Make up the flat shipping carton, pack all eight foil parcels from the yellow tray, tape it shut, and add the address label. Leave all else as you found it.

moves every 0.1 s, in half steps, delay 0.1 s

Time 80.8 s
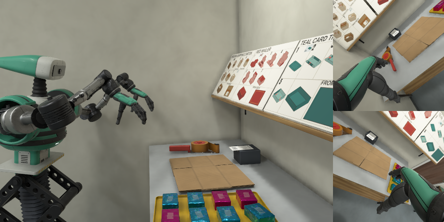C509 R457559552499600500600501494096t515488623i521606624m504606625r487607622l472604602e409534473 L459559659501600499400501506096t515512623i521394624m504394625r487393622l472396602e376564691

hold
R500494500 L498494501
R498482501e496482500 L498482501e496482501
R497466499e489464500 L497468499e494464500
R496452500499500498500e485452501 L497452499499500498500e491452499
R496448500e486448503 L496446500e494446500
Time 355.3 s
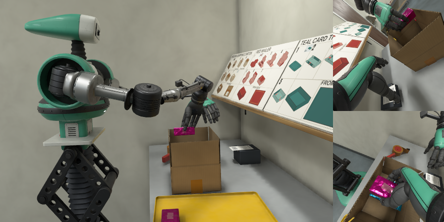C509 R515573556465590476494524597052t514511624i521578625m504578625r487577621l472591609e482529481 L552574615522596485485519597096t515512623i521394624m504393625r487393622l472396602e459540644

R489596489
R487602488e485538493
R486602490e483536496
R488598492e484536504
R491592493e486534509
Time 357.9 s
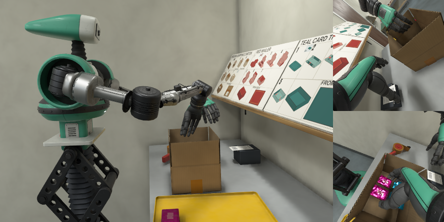C509 R515570551464590477502525597075t515502624i521592626m504592625r487592621l473595607e481529472 L552574615522596485485519597096t515512623i521394624m504393625r487393622l472396602e459541644

R477470381490552495500e451486369
R473488371491556486500e428484358
R471496372492556478500e404480359
R472512374498556471500
R473528378503558469500
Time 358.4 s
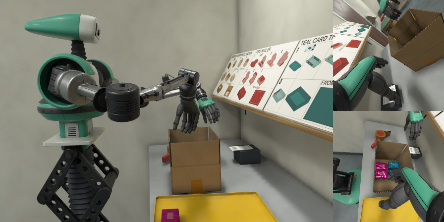C509 R508564519468594488551528581075t515502624i521592626m504592625r487592621l472594608e458524435 L552574614522596485485519597096t515512623i521394624m504393625r487393622l472396602e459540644

R474546384512558474500
R478560389519558482500
R479574393520556490500
R479582397521552494500
R481586403521548499500
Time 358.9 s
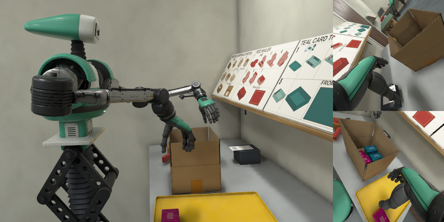C509 R503580489486598514590507544075t515502624i521592626m504592625r487592621l472593608e422513418 L552574614522596485485519597096t515512623i521394624m504393625r487393622l472396602e459540644

R481586404522546502500
R483590408521542505500
R484592416517536506500
R488584438513526506500
R492570462508516504500
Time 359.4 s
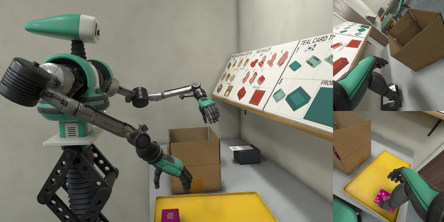C509 R498605466492593537600506507075t515502624i521592626m504592625r487592621l472593608e416510417 L552574614522596485485519597096t515512623i521394624m504393625r487393622l472396602e459541644

R497540482503508501500
hold
R499500498
hold
hold
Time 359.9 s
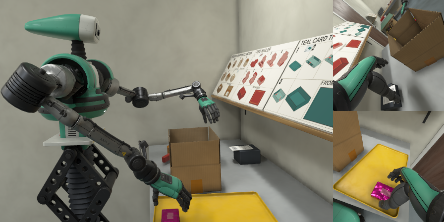C509 R497612463493592539600506502075t515502624i521592626m504592625r487592621l472593608e417512417 L552574615522596485485519597096t515512623i521394624m504393625r487393622l472396602e459540644

R499514498
R499530498
R497540499
R497544497
R499540498
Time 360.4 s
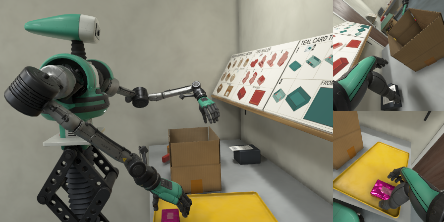C509 R496619463493592539600507502075t515502624i521592626m504592625r487592621l472593608e420516418 L552574614522596485485519597096t515512623i521394624m504393625r487393622l472396602e459540644

R501530497
R499516498
hold
hold
hold
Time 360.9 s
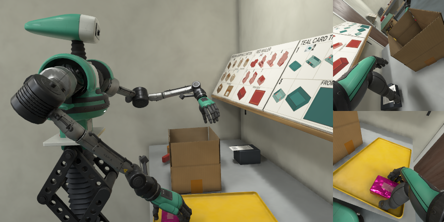C509 R496624463493592539600506502075t515502624i521592626m504592625r487592621l472593608e421519418 L552574614522596485485519597096t515512623i521394624m504393625r487393622l472396602e459540644

hold
hold
R501500497
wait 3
Rt500505500i500496500m500495500r500495500l500491502
hold
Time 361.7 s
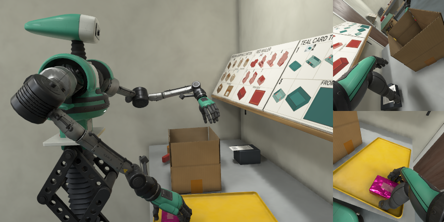C509 R497624462493592539600506502075t515502624i521592626m504592625r487592621l472593608e421519418 L552574614522596485485519597096t515512623i521394624m504393625r487393622l472396602e459540644

Rt500505500m500495500r500495500l500492501
Rt500505500i500496500m500495500r500495500l500495500
Rm500495500r500495500l500496500
Rt500504500i500496500m500495500r500495500l500496500
Rt500504500i500496500m500495500r500495500l500496500
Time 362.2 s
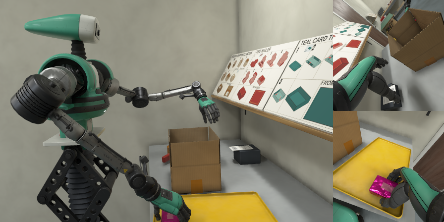C509 R497624462493592539600506502060t515510624i521585626m504583625r487583621l472581609e421519418 L552574614522596485485519597096t515512623i521394624m504393625r487393622l472396602e459540644

Rt500504500i500496500m500495500r500495500l500496500
Rt499499500i501496500m499500500r500495500l500496500
Ri501496500m500501500r501500500l500496500
Ri500495500r500501500l500496500
Ri500495500l500501500
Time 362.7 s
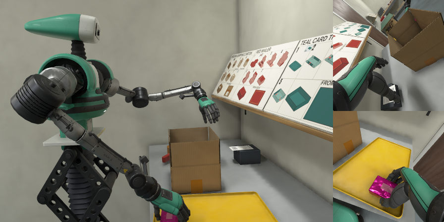C509 R497624462493592539600506502057t515508624i521580626m504581625r488579622l472575609e421519418 L552574614522596485485519597096t515512623i521394624m504393625r487393622l472396602e459540644

Rt500505500i500499500m500499500r500499500
Rt500510500i500498500m500497500r500499500
Rt501514499i500496499m500496499l501500500
Ri500494499r500498500
Rt500513499i500491499m500496499
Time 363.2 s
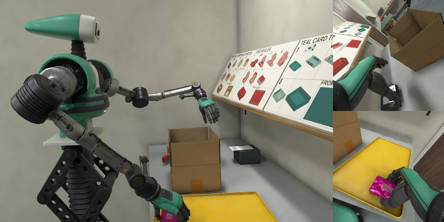C509 R496624462493592539600506502054t515511625i521579626m504580625r487579622l472577609e421519418 L552574614522596485485519597096t515512623i521394624m504393625r487393622l472396602e459540644

Rl499500500
Rr500498500
hold
hold
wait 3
R501478502500498500500
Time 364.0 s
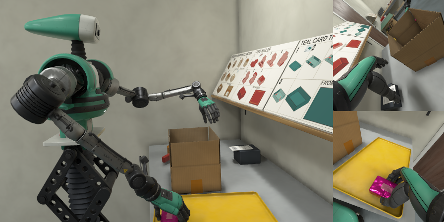C509 R497624462493592539600506502052t515511624i521578626m504579625r487578622l472577609e421519418 L552574614522596485485519597096t515512623i521394624m504393625r487393622l472396602e459540644

R502440506499496503500
R518414519497486510500
R540404545496468523500
R557404566496452534500
R566406574498446539500e595552526
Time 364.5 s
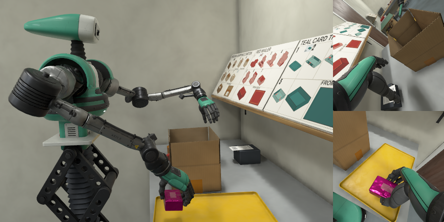C509 R503603470472590532595521523052t515511624i521578626m504579625r487578622l472577609e424517419 L552574615522596485485519597096t515512623i521394624m504393625r487393622l472396602e459540644

R563408577501446538500e618548541
R556406582504450535500
R541408587505456530500
R526406593505462524500
R510410596504468516500
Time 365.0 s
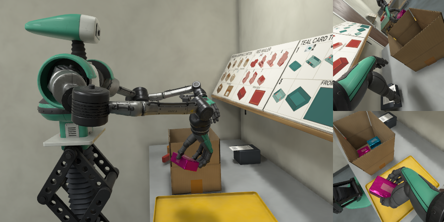C509 R515578492436575514566545561052t515511624i521578626m504579625r487578622l472577609e454526433 L552574614522596485485519597096t515512623i521394624m504393625r487393622l472396602e459541644

R499414599505474507500
R494422603507476502500
R494432609513472500500e553488555
R497448617520464497500
R503464623527458492500
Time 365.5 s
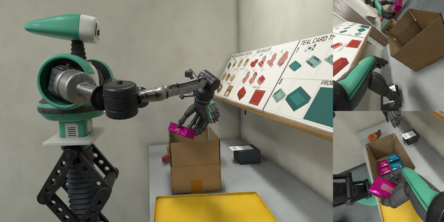C509 R514560517432573504548541578052t515511624i521578626m504579625r487578622l472577609e467524444 L552574614522596485485519597096t515512623i521394624m504393625r487393622l472396602e459540644

R505484626529456487500
R503504627529454481500
R501524623525454476500e532512592
R499540618519456471500e524512592
R499544605514462469500e516510584
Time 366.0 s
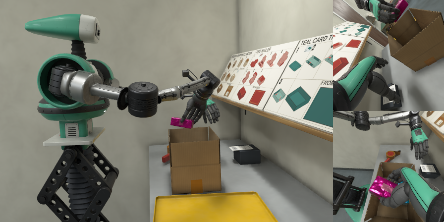C509 R516561554448585494509512599052t515511624i521578626m504579625r487578622l472577609e481528474 L552574614522596485485519597096t515512623i521394624m504393625r487393622l472396602e459541644

R498540586511470472500e511506569
R499526556508480482500
R500512522
R501504502501498497500
R500500496501500497500
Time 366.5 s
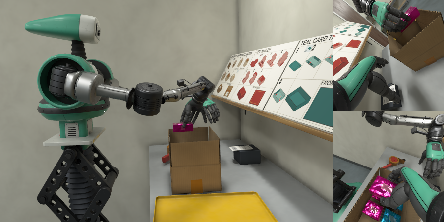C509 R516568567461592492494507600052t515511624i521578626m504579625r487578622l472577609e483529485 L552574615522596485485519597096t515512623i521394624m504393625r487393622l472396602e459541644

hold
hold
R497532503
R492568507
R488592509
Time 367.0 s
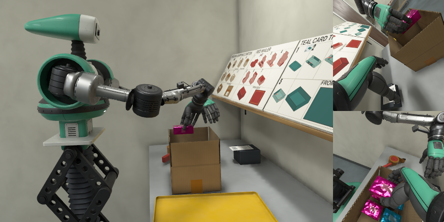C509 R515575567461592492494506600052t515511624i521578626m504579625r487578622l472577609e482532485 L552574615522596485485519597096t515512623i521394624m504393625r487393622l472396602e459541644

R486600509
R485604510
R485602512e486536520
R488598509e486530525
R491592505e485530527
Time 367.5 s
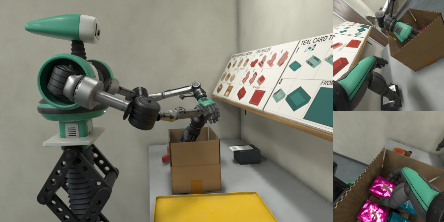C509 R511603570461592492494506600052t515511624i521578626m504579625r487578622l472577609e478543491 L552574615522596485485519597096t515512623i521394624m504393625r487393622l472396602e459541644

R494570502
R498546501
R500522500
hold
hold
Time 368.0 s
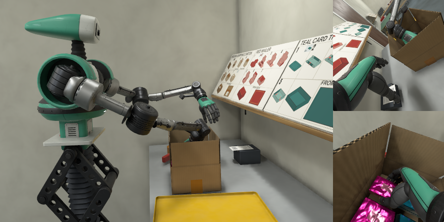C509 R511614570461592492494506600052t515511624i521578626m504579625r487578622l472577609e476547495 L552574615522596485485519597096t515512623i521394624m504393625r487393622l472396602e459541644

hold
R500500500t500506500i500496500m500499500
R500502500t500501500i500499500m500499500r500499500
R500502500t500499500i500501500m500501500r500501500l500501500
R500502500t500499500i500502500m500502500r500502500l500502500
R500500500t500499500i500502500m500503500r500503500l500503500
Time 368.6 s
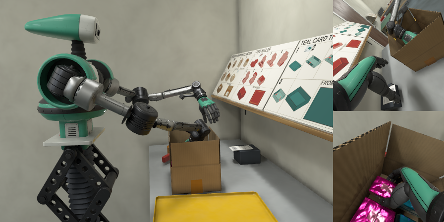C509 R511615570462592492494506600056t515509625i521580626m504579625r487578622l472577609e476547495 L552574615522596485485519597096t515512623i521394624m504393625r487393622l472396602e459541644

R500490500t500498500i500503500m500503500r500503500l500504500
R504454499t500492500i500509500m500508500r500510500l500512499
R507418495t500493500l500511499
R510392492t500498500
R511378489m500502500e522452468
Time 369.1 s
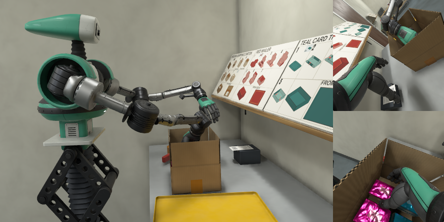C509 R512602570462592492494506600071t515502625i521589626m504588625r487589622l472591609e477544491 L552574615522596485485519597096t515512623i521394624m504393625r487393622l472396602e459541644

R513372489e522446475
R514376491l501500500e520448484
R512396491e514456493
R510420492
R505456496
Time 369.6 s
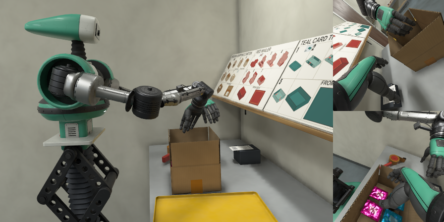C509 R516569567462592492494506600070t515504625i521589626m504589625r487590622l473591608e483530485 L552574615522596485485519597096t515512623i521394624m504393625r487393622l472396602e459540644

hold
hold
R500500500
R500498500 L500498500
R500488500e494506507 L500488500e501498491
R500472500e487508516 L500470500e502488482
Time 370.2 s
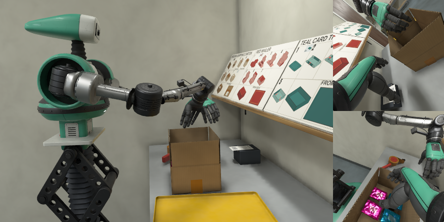C509 R516567567461592492494506600070t515504625i521589626m504589625r487590622l473591608e483529485 L552574615522596485485519597096t515512623i521394624m504393625r487393622l472396602e459540644

R497458499e484496521 L500454500e503474480
R497450499e485486523 L497448499e504466482
R498454501e488480519 L497454499e503466484
R500462500e489478517 L499462498e501466487
R500464500e489476517 L500464500e501466487
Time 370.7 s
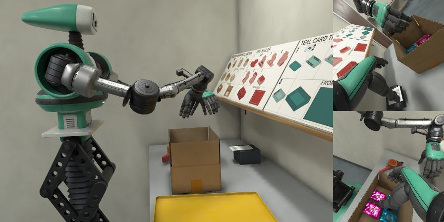C509 R516555567461592492494506600070t515504625i521589626m504589625r487590622l473591608e479526491 L552560614522596485485519597096t515512623i521394624m504393625r487393622l472396602e460532639

R500464500e489476517 L500464500e503466486
R500472500e487480518 L500472500e503468484
Re489492517 Le501482487
hold
R500502500498502501500
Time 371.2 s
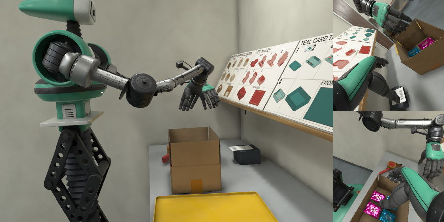C509 R516549567461592492494506600070t515504625i521589626m504589625r487590622l473591608e477522494 L552555614522596485485519597096t515512623i521394624m504393625r487393622l472396602e461526636

hold
R500496500
R499498496502500499500t500501500m500498500r500498500l500496501 L499496496
R499510464509504495500t500507500i500494500m500492500r500493500l500490501e492518450 L483504478503498501500
R501526427515510490500t500511500i500490500m500488500r500488500l500486501e476538402 L467516457505498502500
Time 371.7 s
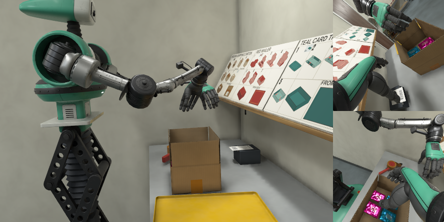C509 R516549566462592493495505600069t515505625i521589626m504588625r487589622l473589609e476523494 L552555614522596485484519597096t515512623i521394624m504393625r487393622l472396602e461526636

R500538397522514483500t500511500i500490500m500488500r500488500l499489500e453558381 L455522438508498504500
R502544380525518480500t500510500i500489500m500490500r500489500l499497500e427570384 L449524427508496505500
R502548375526518478500t500509500i500495500m500495500r500495500l500497500 L446526424508496505500
R504552379526518478500t500503500i500494500m500497500r500497500 L444528425508496505500
R503556382525518480500t500503500 L446536430508496505500
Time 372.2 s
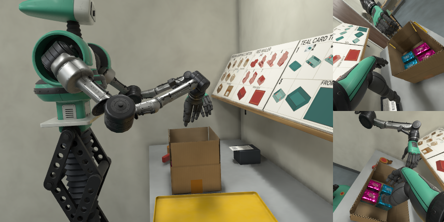C509 R518562534482596521511481597038t515521625i521575626m504573625r487573622l473575610e456539460 L537563595518598495480509598096t515512623i521394624m504393625r487393622l472396602e449539637

R503556383525518480500t500503499i499495499m500498500r500499500 L451542437507496506500
R504560385528516479500t500501500i500499500m500499500 L461552448506498504500
R505564393528514479500 L472560459505500502500
R504564441522510485500 L483560477
R502556495512504491500 L493552492
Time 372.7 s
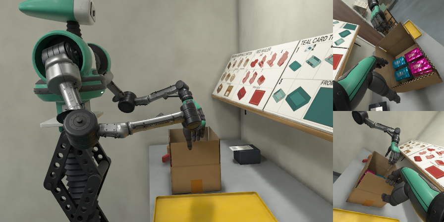C509 R519577508504590544519456588035t515522625i521572626m504571625r487572622l473574610e437545448 L528576583514599500478503597096t515512623i521394624m504393625r487393622l472396602e443545635

R502536516t500501500 L499534503
R500512511500500500500
hold
hold
L499498498
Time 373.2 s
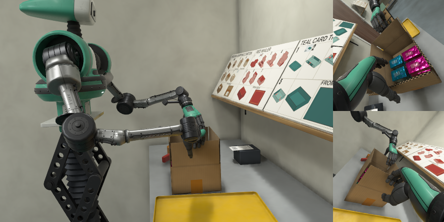C509 R519583510506588547518453586034t515522625i521572626m504571625r487572622l473574610e434548451 L528582583514599500478503597096t515512623i521394624m504393625r487393622l472396602e441547634

hold
R500500506 L500500496
R500500517 L501498487
R500498528 L501498474
R499496532496500500500 L502496465
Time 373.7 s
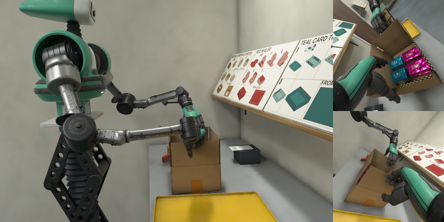C509 R519583513506588547518453586034t515522625i521572626m504571625r487572622l473574610e434548452 L528582580514599500478503597096t515513623i521394624m504393625r487393622l472396602e442547632

R499498537491500499500 L502498459
R498502541491500499500m500501500 L501502457
R493510545489500500500 L502508454t501498501
R489520551487500499500 L504512454t501496501
R480532555485500499500i500502500 L507518455t501495502
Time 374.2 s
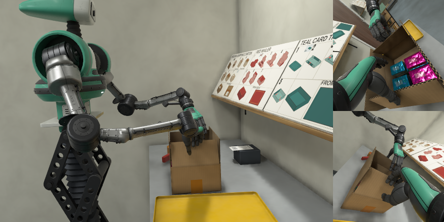C509 R518585524507592538518462590032t515522625i521568625m504571625r487572622l473574610e436549454 L528583568514599500478503597096t515517621i521394624m504393625r487393622l472396602e444548626

R471546554483500500500 L512522459t501492503
R469554544481500501500i500505500 L514528463t500491503
R476550528483500500500 L513532467t499489504
R484540515487500500500i500505501 L513536472t498488504
R492528507491500499500i501504501 L511536477t498488504
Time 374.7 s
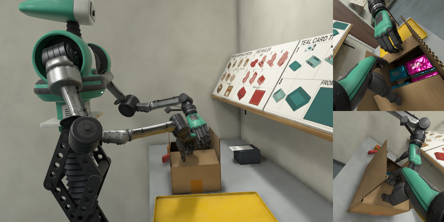C509 R513596533507597524519475595034t515523625i520571625m504571625r487572622l473574610e435551458 L531591559514599501478502597096t517516622i521394624m504393625r487393622l472396602e447549619

R497520503494498500500 L507538485t498488503
R499520503i500499500 L504536488t498490503
R500518504i500498500 L504534492
Rt501499500 L501530497
R500496496501504502500t501499500 L500526500
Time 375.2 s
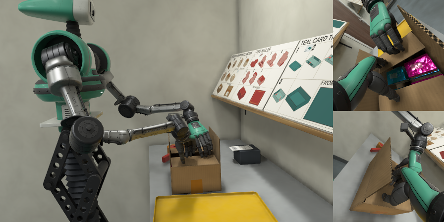C509 R512598534507598521518478596035t514522624i521572625m504571625r487572622l473574610e436551458 L532599556515599500478503597096t514509624i521394624m504393625r487393622l472396602e448550616

R503458484501510502500i500499500 L501518502t500496501
R509422484503520501500 Li500501500m500501501
R514412497503536503500 Lt501498500
R513418512503548503500 Lt501498500m500502501
R511428517504552500500 Lt501499500
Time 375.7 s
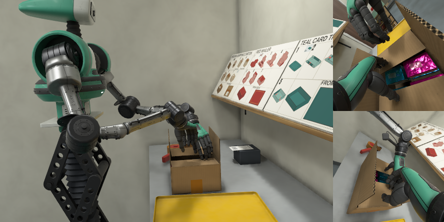C509 R514582532509598520538478590035t515522624i521571625m504571625r487572622l473574610e435550454 L532600556515599500478503597096t514509624i521395624m504393625r487393622l472396602e447550616

R504444516504552499500
R496458512502552495500 Lt501500501i500499500m501502501
R487468511502552493500
R482476509502552493500 Lt502501500
R476478509502552495500
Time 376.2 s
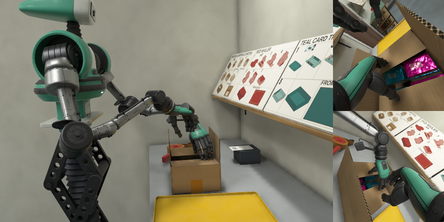C509 R513568536523596515578473557035t515522624i521571625m504571625r487572622l473574610e425556461 L532600556515599500478503597096t515510624i521394624m504394626r487393622l472396602e447550616

R466476511502552499500 Lt502501499
R456482508500552504500 Lt502502499
R448500503498552507500 Lm500501500
R446518499498548505500
R455534493498538501500 Lt502502499
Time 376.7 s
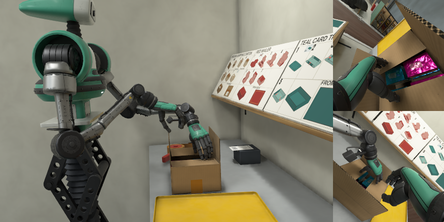C509 R503565536525597505595474518035t515522624i521571625m504571625r487572622l473574610e414562474 L532600556515599500478503597096t515511623i521394624m504394625r487393622l472396602e447550615

R467534493499526498500
R484520497
Lt504500500
R501504502499500503500 Lt503499500
Lt503497501
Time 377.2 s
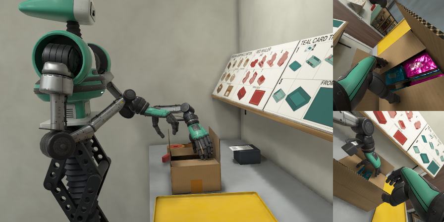C509 R498570535527596501596473502035t515522624i521571625m504571625r487572622l473574610e404563478 L532600556515599500478503597096t515512622i521394624m504394625r487393622l472396602e447550615

R500500500 Lt502496501
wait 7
Lt501498500
hold
hold
Lt500498501
hold
hold
hold
Lm500502501
Lt500499500
Lt499499500
hold
